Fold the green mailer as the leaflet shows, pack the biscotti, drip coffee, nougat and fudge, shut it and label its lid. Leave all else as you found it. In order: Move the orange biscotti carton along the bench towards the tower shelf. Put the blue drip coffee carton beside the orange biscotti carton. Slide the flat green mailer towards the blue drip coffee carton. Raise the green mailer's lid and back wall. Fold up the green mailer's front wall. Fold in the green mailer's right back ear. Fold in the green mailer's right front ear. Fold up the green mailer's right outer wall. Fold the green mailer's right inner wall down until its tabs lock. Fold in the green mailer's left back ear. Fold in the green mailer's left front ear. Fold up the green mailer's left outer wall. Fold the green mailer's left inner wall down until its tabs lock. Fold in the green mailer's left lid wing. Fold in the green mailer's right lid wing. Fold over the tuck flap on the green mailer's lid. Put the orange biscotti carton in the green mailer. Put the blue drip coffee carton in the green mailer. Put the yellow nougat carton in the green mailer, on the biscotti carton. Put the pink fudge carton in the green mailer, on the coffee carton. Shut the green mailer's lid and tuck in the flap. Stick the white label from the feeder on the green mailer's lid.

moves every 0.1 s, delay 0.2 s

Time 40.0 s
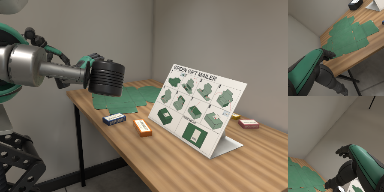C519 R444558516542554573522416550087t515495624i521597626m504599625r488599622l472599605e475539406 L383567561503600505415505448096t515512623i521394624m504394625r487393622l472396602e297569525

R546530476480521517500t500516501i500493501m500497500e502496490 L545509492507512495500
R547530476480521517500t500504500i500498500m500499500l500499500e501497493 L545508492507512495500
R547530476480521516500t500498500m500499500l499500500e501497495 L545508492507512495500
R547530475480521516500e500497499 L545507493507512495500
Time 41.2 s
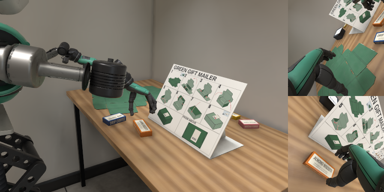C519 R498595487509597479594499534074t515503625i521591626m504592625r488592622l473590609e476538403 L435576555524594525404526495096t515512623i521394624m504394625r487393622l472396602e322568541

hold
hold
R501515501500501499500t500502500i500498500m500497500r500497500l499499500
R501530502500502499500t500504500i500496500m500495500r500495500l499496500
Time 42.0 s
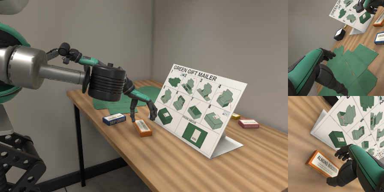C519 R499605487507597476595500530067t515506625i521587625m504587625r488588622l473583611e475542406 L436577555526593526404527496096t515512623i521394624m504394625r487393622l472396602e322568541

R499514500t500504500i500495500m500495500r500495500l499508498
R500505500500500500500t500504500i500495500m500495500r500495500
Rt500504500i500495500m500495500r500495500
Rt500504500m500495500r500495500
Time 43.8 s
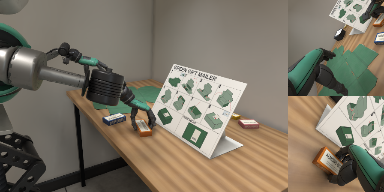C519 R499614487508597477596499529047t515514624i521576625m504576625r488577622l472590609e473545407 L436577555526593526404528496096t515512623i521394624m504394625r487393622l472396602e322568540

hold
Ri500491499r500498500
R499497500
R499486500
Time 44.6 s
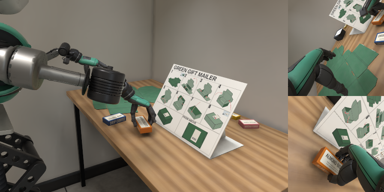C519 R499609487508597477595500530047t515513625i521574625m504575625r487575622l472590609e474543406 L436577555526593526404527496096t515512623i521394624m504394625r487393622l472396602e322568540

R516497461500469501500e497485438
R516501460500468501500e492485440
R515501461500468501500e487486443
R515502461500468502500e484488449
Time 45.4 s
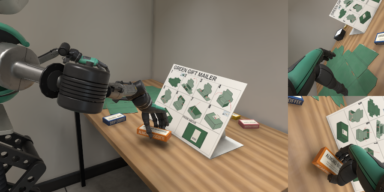C519 R512605457522597490539500592047t515513625i521574625m504575625r487575622l472590609e470533364 L436576555526593526404528496096t515512623i521394624m504394625r487393622l472396602e322568540

R513501468500474501500
R512502471500475501500
R509509478501480501500
R506516486501486500500
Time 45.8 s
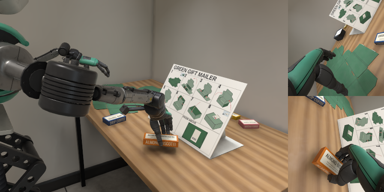C519 R518605446524597498509500600047t515513625i521574625m504575625r487575622l472590609e465530355 L436577555526593526404528496096t515512623i521394624m504394625r487393622l472396602e322568541

R502520493500493500500
R500518498
R500511500
R500504500
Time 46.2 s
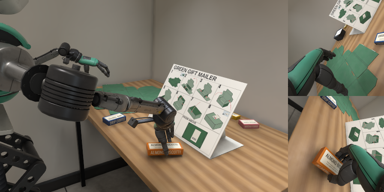C519 R521612439524597503488500599047t515513625i521574625m504575625r487575622l472590609e465532355 L436577555526593526404527496096t515512623i521394624m504394625r487393622l472396602e322568540

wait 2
Rt500510499i500494499m500498500
Rt500503500i500498500m500499500r500499500
Rt500499500i500501500m500501500r500501500
Rt500499500i500502500m500501500r500502500l500502499
Rt500499500i500503500m500502500r500503500
Rt500498500i500503500m500503500r500503500l500503499
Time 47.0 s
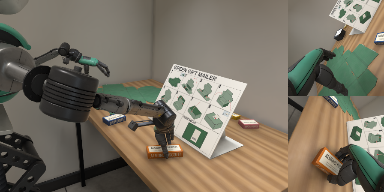C519 R521614439524597503488500599049t515511625i521575626m504575625r487575622l472590609e465533356 L436577555526593526404528496096t515512623i521394624m504394625r487393622l472396602e322568540

Rt500495500i500510500m500508500r500508500l499507497
Rt500490500i500518500m500513500r500513500l500508497
Rt500489500i500523499m500515500r500515500l500510495
Rt500493500i501520498l499509496
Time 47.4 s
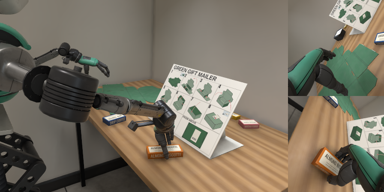C519 R521614439524597503488500599055t515508625i521578625m504580625r487580622l472592608e465533356 L436577555526593526404528496096t515512623i521394624m504394625r487393622l472396602e322568540

Rt500498500i501509499l499505497
Ri500497501l499502499
Ri500493501l500499500
Ri500494501l500499500
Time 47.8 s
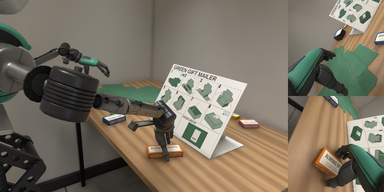C519 R521614439524597503488500599085t515498625i521602624m504594625r487595622l472600604e465533356 L436577555526593526404527496096t515512623i521394624m504394625r487393622l472396602e322568540

R500498500i500497500l500499500
R500489500i500498500l499500500
R499478500l499501500
R498464502500499500500
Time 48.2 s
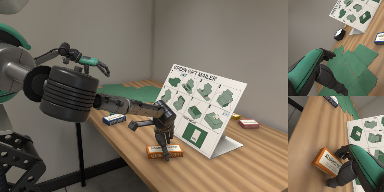C519 R521614439524597503488500599081t515499625i521595625m504594625r487595622l473595607e465533356 L436577555526593526404528496096t515512623i521394624m504394625r487393622l472396602e322568540

R495459507500498500500
R483469522500495500500
R470486537500491500500e508496511
R463497547500489500500 L500500500
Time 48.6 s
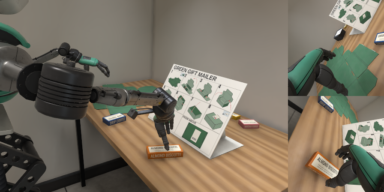C519 R520601440525597503487500599080t515499625i521594625m504594625r487595622l472596607e464530353 L436576555526593526404528496096t515512623i521394624m504394625r487393622l472396602e322568540

R463498549500489500500
R462500549500489501500
R462499548500488500500
R463500548500488500500e515501532
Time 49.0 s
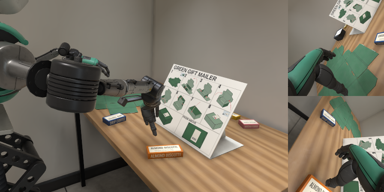C519 R506598457524597506474500596080t515499625i521594625m504594625r487595622l472596607e468530359 L436577555526593526404527496096t515512623i521394624m504394625r487393622l472396602e322568540

R463499548500488500500e515500537
R463499549500489500500e513501538
R462499549500489500500e511502541
R462499548501489500500
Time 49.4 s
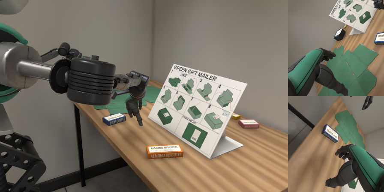C519 R493598474522597510460500592080t515499625i521594625m504594625r487595622l472596607e473531372 L436577554526593526404527496096t515512623i521394624m504394625r487393622l472396602e322568541

R463499548501488500500
R463499548501488500500
R466499544500490500500e500503545
R478500527500494500500e499500528
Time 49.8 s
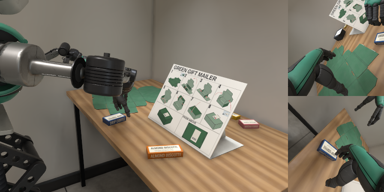C519 R477597494521597513446500584080t515499625i521594625m504594625r487595622l472596607e477532390 L436576555526593526404527496096t515512623i521394624m504394625r487393622l472396602e322568541

R492499510
hold
hold
hold
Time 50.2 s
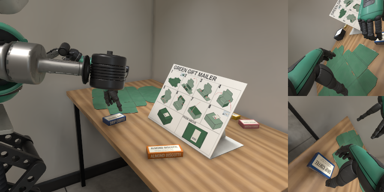C519 R465597508519597515436501577080t515499625i521594625m504594625r487595622l472596607e477533402 L436577555526593526404528496096t515512623i521394624m504394625r487393622l472396602e322568540

hold
R497514503t500502500i500496500m500497500r500497500l500498501
R495527505t500503500i500494500m500495500r500496500l500496502
R495533505500499501500t500503500m500495500r500496500
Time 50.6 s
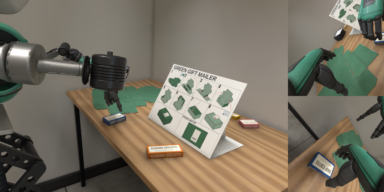C519 R465597508519597515436500577080t515499625i521594625m504594625r487595622l472596607e477533402 L436577555526593526404527496096t515512623i521394624m504394625r487393622l472396602e322568540

R497528503t500503500i500494500m500495500r500496500l500496501
R499525501t500503500i500494500m500495500r500496500l501496501
R499522500t500503500i500494500m500495500r500495500l500493501e498507504
R499513500t500503500i500495500m500495500r500495500l500493501e499503503
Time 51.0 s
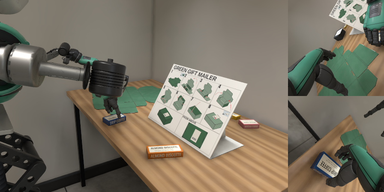C519 R464609510518597515436500577071t515502625i521587625m504589625r487590622l472591608e475539405 L436577555526593526404527496096t515512623i521394624m504394625r487393622l472396602e322568540

R500505500t500503500i500495500m500495500r500495500
Rt500498499i500495500m500495500r500495500l500496500
Rt500497500i500495500m500495500r500495500l500497500
Ri500495500m500495500r500495500l500497500
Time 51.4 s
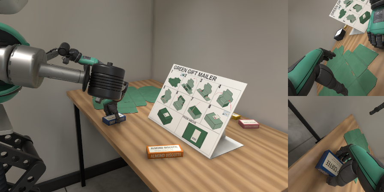C519 R463614510518597516436499576061t515506625i521581625m504583625r488584622l472583610e475541406 L436576554526593526404528496096t515512623i521394624m504394625r487393622l472396602e322568540

Rm500495500r500495500l500496500
Rm500495500r500495500
Rm500495500r500495500l500496500
Rt500499500m500495500r500495500l500496500
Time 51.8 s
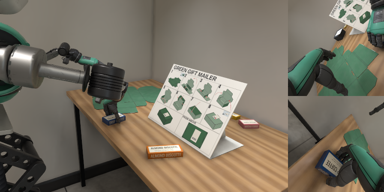C519 R463614510517597517435498576061t515503625i521580625m504577625r488578622l472579610e475541406 L436576555526593526404528496096t515512623i521394624m504394625r487393622l472396602e322568540

Ri500499501m500500499r500494500l500496500
Rt500505500i500498500m500500499r500498500l500498500
Rt500511500i500495500m500499499
R502504498t500514500i500493499m500497500
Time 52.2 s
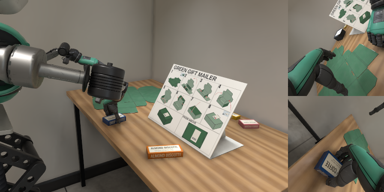C519 R463614510517597517436498576060t515501625i521580625m504572625r488572622l472574610e475541406 L436576555526593526404528496096t515512623i521394624m504394625r487393622l472396602e322568540

R502503498r500498499
R502501498t499512500i500491499m500493499r500496499l500498500
Rt499512500i500494500m500491499l500497500
R501500499m500491498
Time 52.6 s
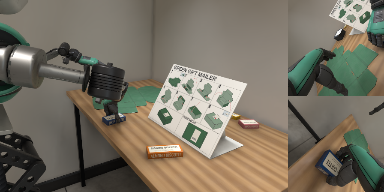C519 R463614510517597517436498576055t516506625i521578625m504574625r487573622l472573610e475541406 L436576555526593526404528496096t515512623i521394624m504394625r487393622l472396602e322568540

Rt498513499
hold
hold
R501487499
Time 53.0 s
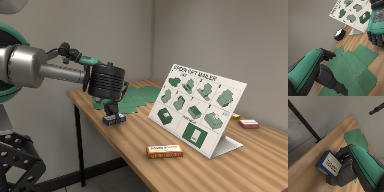C519 R463614510518597516436499577053t516506625i521575625m503572626r487572622l472571610e475541406 L436576555526593526404528496096t515512623i521394624m504394625r487393622l472396602e322568540

R503475497500501499500
R512472487500505499500
R522481473500510500500
R532490462500514500500e503487460
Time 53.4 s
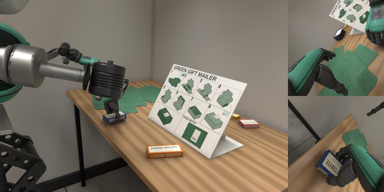C519 R464611510518597516436500577053t516506624i521574625m503572625r487572622l472571610e475539405 L436577555526593526404527496096t515512623i521394624m504394625r487393622l472396602e322568540

R537497456500515500500e500489457
R539501454500516500500
R539501454500517500500
R538501454499517500500
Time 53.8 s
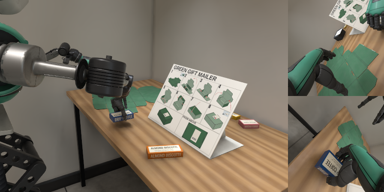C519 R474604498521597513448500585053t516506624i521574625m503572625r487572622l472571610e477534390 L436577555526593525404528496096t515512623i521394624m504394625r487393622l472396602e322568541

R538501455499516500500
R538502455499516500500t497514500i500498500m501492498e489495467
R536503457500515500500e489494471
R526509469500511500500
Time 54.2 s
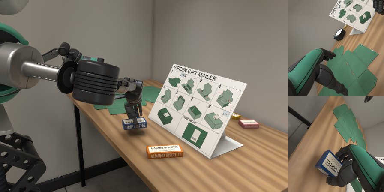C519 R492605478523597507471500596053t516506624i521574625m503572625r487572622l472571610e474533373 L436576555526593526404528496096t515512623i521394624m504394625r487393622l472396602e322568541

R514517483500506500500
R505521494
R502519499
R500512500
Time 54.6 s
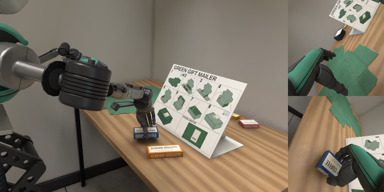C519 R503607465524597504486499599053t515505625i521574625m504572626r487572622l472571610e471532365 L436576554526593526404528496096t515512623i521394624m504394625r487393622l472396602e322568540

hold
hold
hold
hold
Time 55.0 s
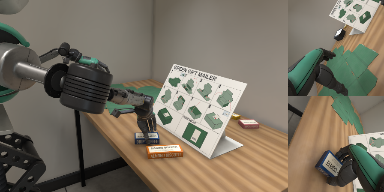C519 R504613464524597504487499599053t515505625i521574625m504572626r487572622l472571610e471534366 L436577555526593526404527496096t515512623i521394624m504394625r487393622l472396602e322568540

Rt499507500i500499500m500496499r500498500
Rt500501500i500501500m500499500r500499500
Rt500499500m500501500r500501500l500501500
Rt500499500i500502500m500502500r500502500l500502500
Rt500499500i500503500m500503500r500503500l500503500
Rt500498500i500504500m500503500r500503500l500504500
Rt500492500i501516500m500512500r500512500l500513500
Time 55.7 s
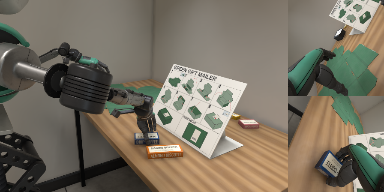C519 R504614464524597504487499599057t515503625i520575625m504574626r487573622l472572610e471534366 L436576555526593526404528496096t515512623i521394624m504394625r487393622l472396602e322568540

Rt500490500i501524500m500519500r501517500l500520498
Rt500494500i501524499r501516500l500518497
Rt500500499i501517497m500509499r500511499
Rt500504500i500502499r500505499
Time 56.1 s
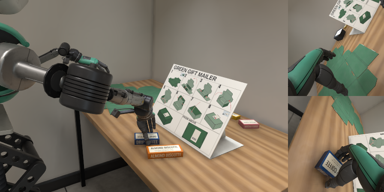C519 R504614464524597504487499599083t515494625i521594626m504590626r487588622l472589609e471534366 L436576555526593526404528496096t515512623i521394624m504394625r487393622l472396602e322568540

Rt500504500i500494501
R500494500t500504500i500492502
R500486500i500494501
R500473500500501500500
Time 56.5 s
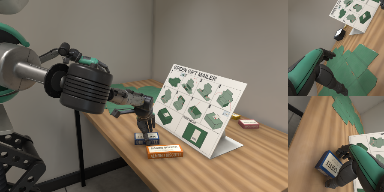C519 R504614464524597504487500599084t515497624i521598625m504595625r488595621l472595607e471534366 L436576555526593526404528496096t515512623i521394624m504394625r487393622l472396602e322568540

R500460500500502500500
R498455497503508499500
R494457494507517498500
R490463490511525497500
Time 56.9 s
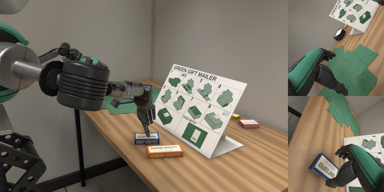C519 R504601464524597503489499599079t516500624i521594625m504595625r488595621l472595607e470531364 L436577555526593526404527496096t515512623i521394624m504394625r487393622l472396602e322568540

R489467490513528497500
R489469490513529497500
R489470490513529497500
R492476493511523498500
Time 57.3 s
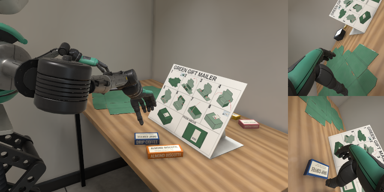C519 R500587460529595510522484596080t516500624i521594625m504595625r488595621l472595607e464528353 L436576554526593526404528496096t515512623i521394624m504394625r487393622l472396602e322568540

R496487497506512499500
hold
hold
R501500500500500500500
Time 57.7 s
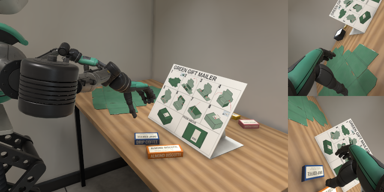C519 R497579458534593513545472585080t516500624i521594625m504595625r488595621l472595607e459527347 L436576555526593526404528496096t515512623i521394624m504394625r487393622l472396602e322568540

Le507513491
L500499500e514526481
Le519532474
Le521531472
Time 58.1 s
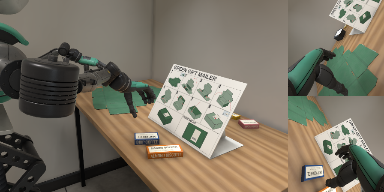C519 R497579458534593513545472585080t516500624i521594625m504595625r488595621l472595607e460527347 L436576555526593525404528496096t515512623i521394624m504394625r487393622l472396602e323569539

Le523528471
Le525526469
L500498500e527522468
Le529519468
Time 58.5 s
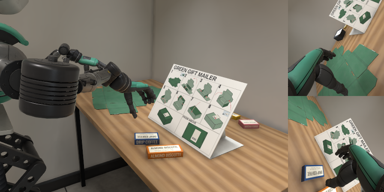C519 R497579458534593513545472585080t516500624i521594625m504595625r488595621l472595607e460527347 L436577555526593525404528496096t515512623i521394624m504394625r487393622l472396602e331582529

L500499500e530516467
Le531513467
Le525508474
hold
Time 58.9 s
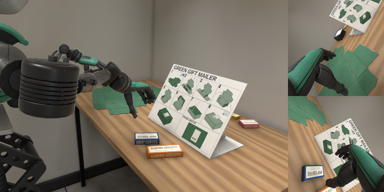C519 R497579458534593513545472585080t516500624i521594625m504595625r488595621l472595607e460527347 L436577555526593525404528496096t515512623i521394624m504394625r487393622l472396602e343590516

hold
hold
hold
hold
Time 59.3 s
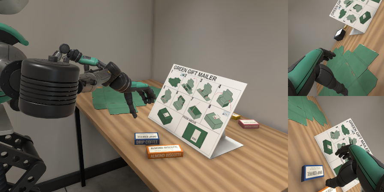C519 R497579458534593513545472585080t516500624i521594625m504595625r488595621l472595607e460527347 L436577554526593525404527496096t515512623i521394624m504394625r487393622l472396602e349592509

B500501500
B503507498
B508519495
B515533492
B520544490
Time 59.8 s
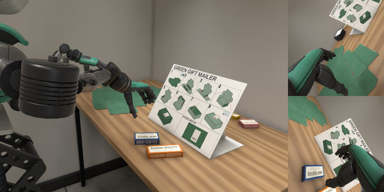C519 R497579458534593513545472585080t516500624i521594625m504595625r488595621l472595607e459527348 L436576555525593525404527496096t515512623i521394624m504394625r487393622l472396602e349592510

B524553488
B526558486
B527560485
B526558485
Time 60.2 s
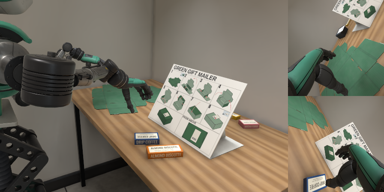C519 R494579472534593512547472584080t516500624i521594625m504595625r488595621l472595607e453527363 L435577571526593525404527499096t515512623i521394624m504394625r487393622l472396602e347592528

B524554487
B521547489
B517537491
B511525494
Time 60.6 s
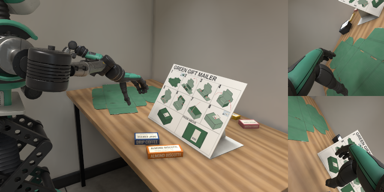C519 R490579493535593510550472582080t516500624i521594625m504595625r488595621l472595607e444527384 L435577593527593523404527503096t515512623i521394624m504394625r487393622l472396602e345592554

B505512497
hold
hold
R500500498
